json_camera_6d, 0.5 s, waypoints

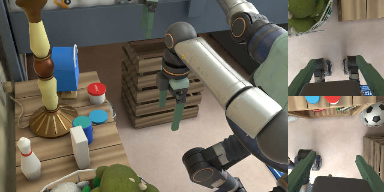R 7 -243 1074, -12 79 60, -17 -61 77, 80. L 65 48 782, -6 76 65, -32 -63 71, 80. Camera 805, 6 -76 -65
{"right": {"position": [0.007, -0.243, 1.074], "rotation": [-0.979, 0.013, -0.205, -0.170, -0.610, 0.774], "gripper": 0.080}, "left": {"position": [0.065, 0.048, 0.782], "rotation": [-0.945, 0.164, -0.282, -0.320, -0.632, 0.706], "gripper": 0.080}}

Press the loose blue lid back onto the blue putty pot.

{"right": {"position": [-0.057, -0.168, 1.136], "rotation": [-0.982, -0.159, -0.103, 0.004, -0.563, 0.826], "gripper": 0.080}, "left": {"position": [0.065, 0.048, 0.782], "rotation": [-0.945, 0.164, -0.282, -0.320, -0.632, 0.706], "gripper": 0.080}}
